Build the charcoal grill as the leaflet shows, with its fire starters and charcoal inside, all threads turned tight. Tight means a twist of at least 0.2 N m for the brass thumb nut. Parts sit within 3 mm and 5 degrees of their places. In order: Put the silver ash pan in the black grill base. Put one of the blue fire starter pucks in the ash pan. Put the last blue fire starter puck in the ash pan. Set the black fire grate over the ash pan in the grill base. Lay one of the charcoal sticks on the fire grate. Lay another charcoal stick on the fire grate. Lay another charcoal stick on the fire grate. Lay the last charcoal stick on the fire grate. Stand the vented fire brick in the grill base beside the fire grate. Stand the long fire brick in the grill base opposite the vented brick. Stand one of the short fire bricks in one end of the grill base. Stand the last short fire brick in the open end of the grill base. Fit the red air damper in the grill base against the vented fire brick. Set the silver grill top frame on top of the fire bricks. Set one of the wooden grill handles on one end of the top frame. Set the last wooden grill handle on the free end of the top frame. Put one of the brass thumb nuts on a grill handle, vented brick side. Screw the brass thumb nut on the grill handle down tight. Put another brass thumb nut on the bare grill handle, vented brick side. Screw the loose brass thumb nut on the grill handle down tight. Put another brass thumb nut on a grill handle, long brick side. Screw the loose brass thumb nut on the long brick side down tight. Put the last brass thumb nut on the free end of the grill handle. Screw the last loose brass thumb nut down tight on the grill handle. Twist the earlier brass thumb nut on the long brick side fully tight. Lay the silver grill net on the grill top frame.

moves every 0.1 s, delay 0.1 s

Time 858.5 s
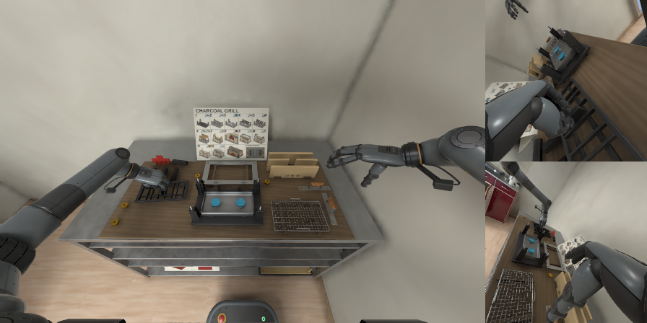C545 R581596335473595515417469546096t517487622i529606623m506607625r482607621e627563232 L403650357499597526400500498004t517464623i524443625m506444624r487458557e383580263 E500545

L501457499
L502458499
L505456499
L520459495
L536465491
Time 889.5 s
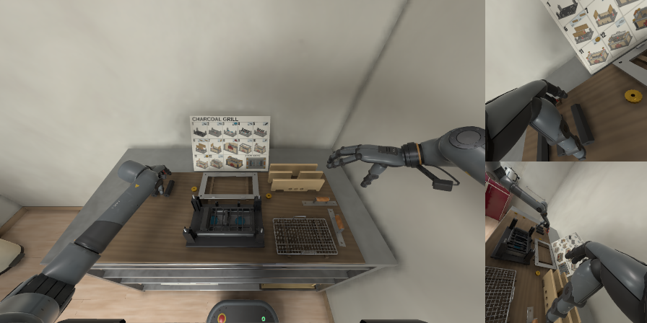C545 R581597335473595515417469546096t517487622i529606623m506607625r482607621e627564232 L403655366499600499513499401068t517511623i529397625m506456575r487460566e397606253 E500545

L500516500500500501500
L500520500
L501519500
L500515500
L500509500
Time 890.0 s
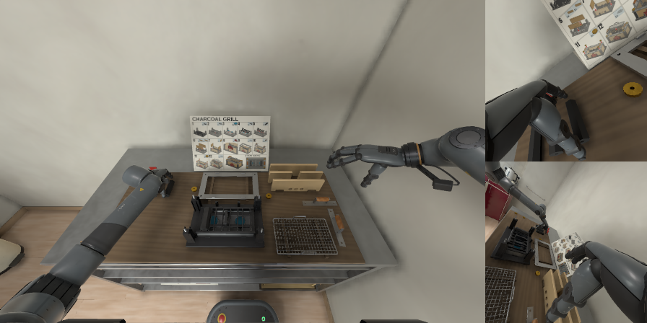C545 R581597335473595515417469546096t517487622i529606623m506607625r482607621e627563232 L403663365499600499513499401068t517511623i529397625m506456575r487460566e400608253 E500545

L500504500
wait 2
Lt500498501i500502501
Lt500495501i500505500
hold
Lt499493501i499504500
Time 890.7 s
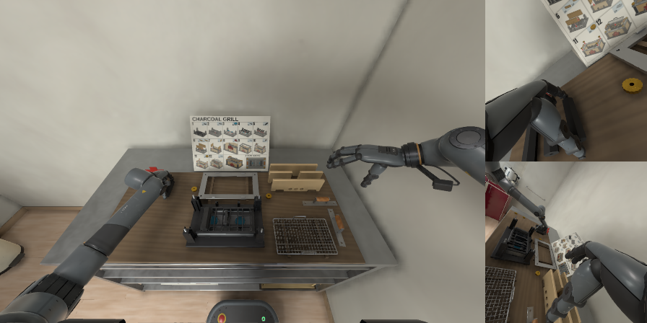C545 R581597335473595515417469546096t517487622i529606623m506607625r482607621e627564232 L402665366499600499513500401062t517507623i528401625m506456575r487460566e400608253 E500545

Lt499495500i499505500
Lt500496500i500506500
Lt500501500i500501500
Lt501495501i500504501m500500499r500500499
Lt500489502i499508502m500500497r500500497
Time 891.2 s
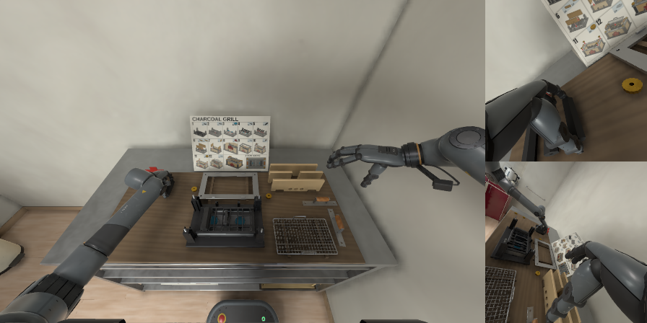C545 R581597335473595515417469546096t517487622i529606623m506607625r482607621e627563232 L402665366499600499513500401057t517504624i528405625m506456575r487460566e400608253 E500545

Lt500487502i499511502
Li499511501m500500497r500500497
Lt501489501i499512501m500500497r500500497
Lm500500497
Lt502489501m500500497r500500497
hold
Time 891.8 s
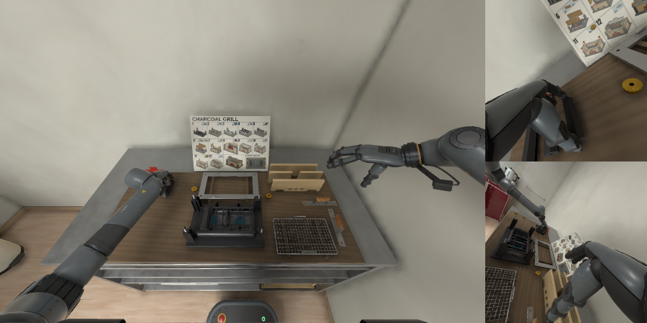C545 R581597335473595515417469546096t517487622i529606623m506607625r482607621e627564232 L402665366499600499513500401054t516501624i528406626m506456569r487460560e400608253 E500545

L500498499m500500497r500499497
L500488500
L500476500
L500467500m500500497r500499498
L500463499499500500500
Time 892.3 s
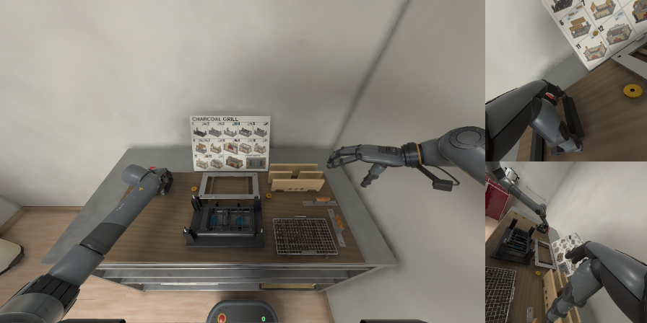C545 R581597335473595515417469546096t517487622i529606623m506607625r482607621e627563232 L403656365498600499513500401054t516502624i528406626m506456566r487459558e398606252 E500545

L504458498497500500500
L510455495495500500500
L524461487493500500500
L535470480493500500500
L543479476493500500500
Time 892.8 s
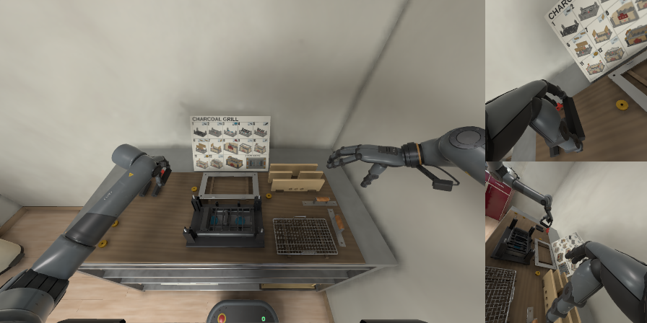C545 R581597335473595515417469546096t517487622i529606623m506607625r482607621e627563232 L412636360499600491513491401054t516502624i528406626m506456564r487458556e395603255 E500545

L546484474493500500500
L547486474492500500500
L546486474492500499500
L547486474493500499500
L547486474493500500500
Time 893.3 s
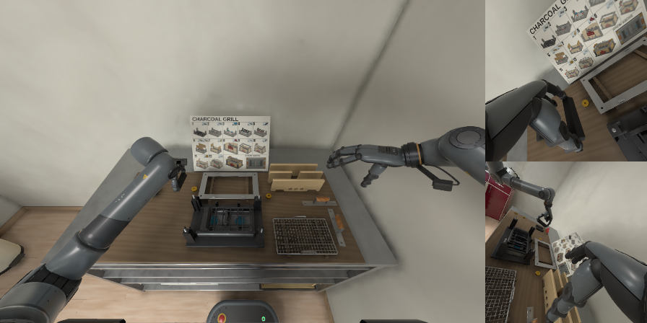C545 R581597335473595515417469546096t517487622i529606623m506607625r482607621e627563232 L436628347499598479513479403054t516501624i528406626m506456564r487458556e399605258 E500545

L547486474493500500500
L547486473493501500500
L546486472493501500500e513498519
L544487471494500499500e504490521
L539491466500500499500e501495510
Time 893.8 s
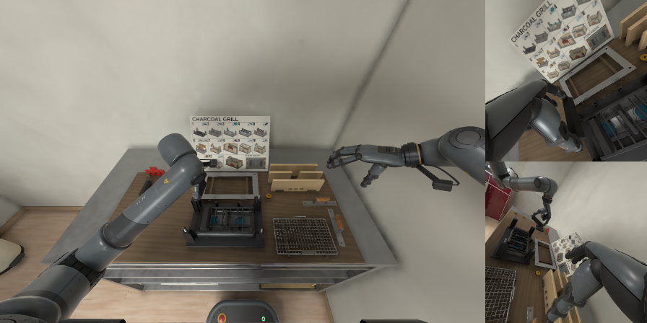C545 R581597335473595515417469546096t517487622i529606623m506607625r482607621e627564232 L461620332499595468513468406054t516501624i528406626m506456564r487458556e406606267 E500545

L533499463506500500500e502505495
L521520472511499500500t503489502m500499499r500499500e494507479
L510539485514499499500e484505468
L503550494515500499500
L500551497515500499500
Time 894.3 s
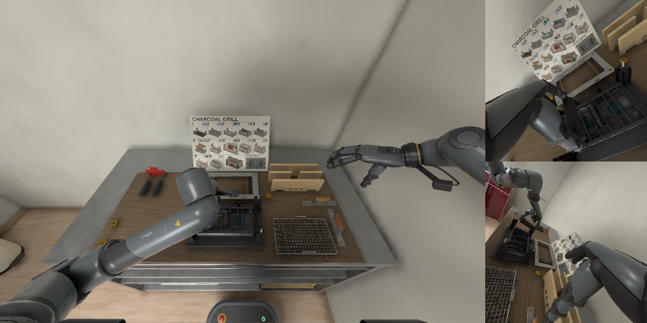C545 R581597335473595515417469546096t517487622i529606623m506607625r482607621e627564232 L471633322499599488514488402055t518502625i528406626m506455563r486457556e401608257 E500545

L499541498511500499500
L500527499506501500500t500488501
L500513500
L500505500501500500500
hold
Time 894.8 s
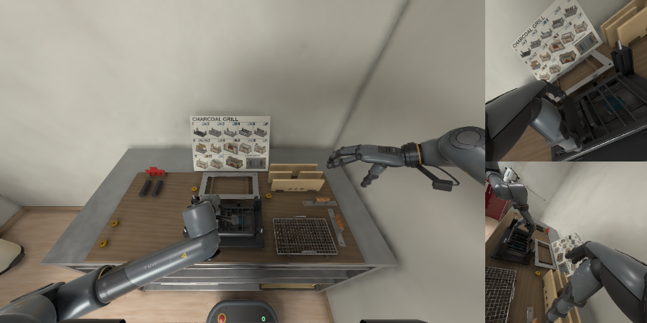C545 R581597335473595515417469546096t517487622i529606623m506607625r482607621e627564232 L471646321499600499513499401055t517502624i528406626m506455563r486457556e399609249 E500545

hold
L500499500
hold
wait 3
L500501500
L501503500500499499500
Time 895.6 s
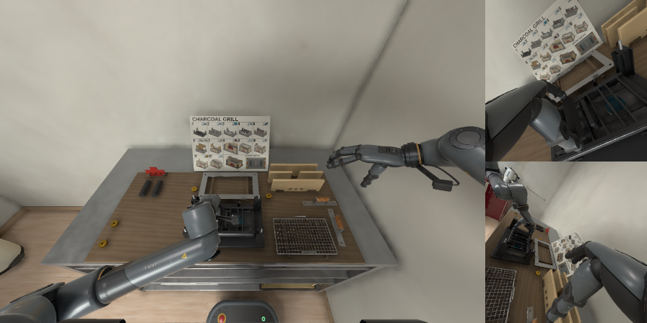C545 R581597335473595515417469546096t517487622i529606623m506607625r482607621e627564232 L471646321499600499513499401055t516502624i528406626m506455563r486457556e399609249 E500545

L502504500
L501505500
L500505500501500500500
L499505500
L499505500
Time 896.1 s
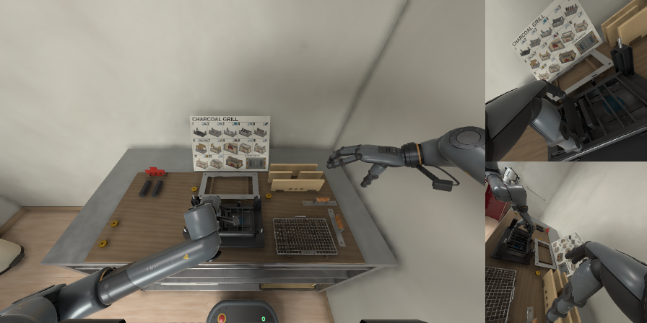C545 R581597335473595515417469546096t517487622i529606623m506607625r482607621e627564232 L471648321500600500514500401055t516502624i528406626m506455563r486457556e399609248 E500545

L500505500
L500505500
L500505500
L500504499
Le499498503
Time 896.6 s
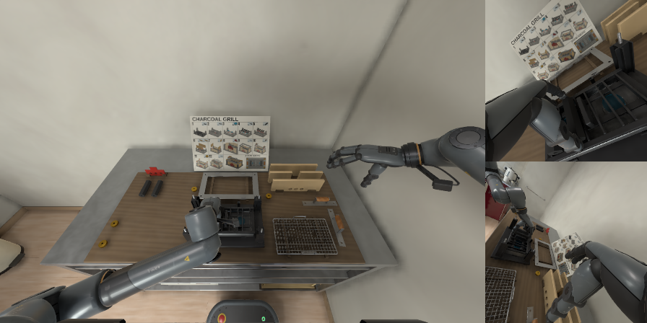C545 R581597335473595515417469546096t517487622i529606623m506607625r482607621e627564232 L471651322500600500514500401055t516502624i528406626m506455563r486457556e400609247 E500545

L500500500e500500500
hold
hold
hold
hold
hold
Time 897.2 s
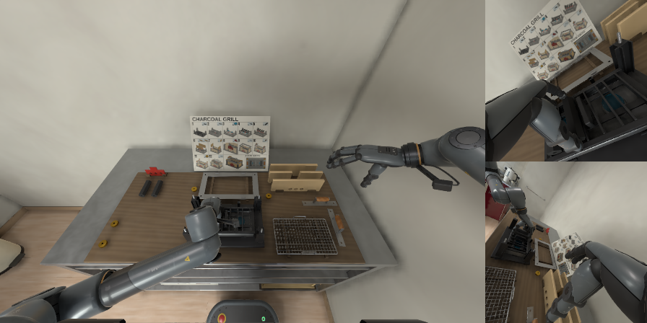C545 R581597335473595515417469546096t517487622i529606623m506607625r482607621e627564232 L471651322500600500514500401057t516503624i528404625m506455563r486457556e400610247 E500545

Lt502490501i499511501
Lt501495501i499505501
Lt499500500i500499500
Lt500501500
Lt500501500i500499500
Li500498500
Lt500502500
Lt501508498i501493499m500501505r500502504
Lm500500506r500501505
Lt501506499i501495499m500500506r500501505
Lt500503499m500500506r500501506
Lm500500505
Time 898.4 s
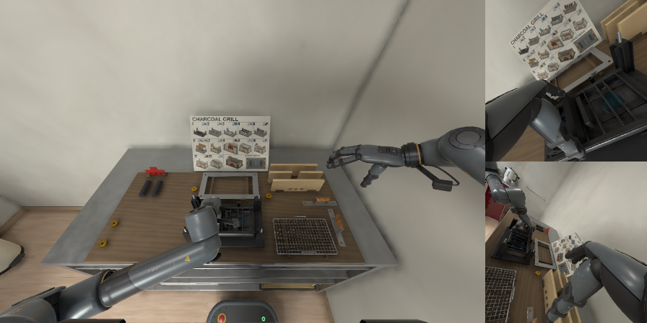C545 R581597335473595515417469546096t517487622i529606623m506607625r482607621e627564232 L471651322500600500514500401071t517512622i529395624m506455570r487459562e400610247 E500545

Lm500501504r500501504
L500492500m500501503
L500480500
L500468501496500500500m500500501
L500461502490500500500t500498501i500502501
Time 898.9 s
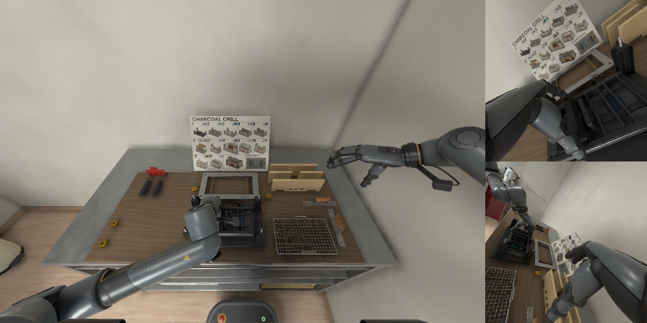C545 R581597335473595515417469546096t517487622i529606623m506607625r482607621e627564232 L471645322500600499514499401070t517513622i529395624m506457575r487460566e400609249 E500545

L498461504485500500500
L495466508482500501500
L486478517484501501500
L473493529489501500500
L461504533495500500500e487488505
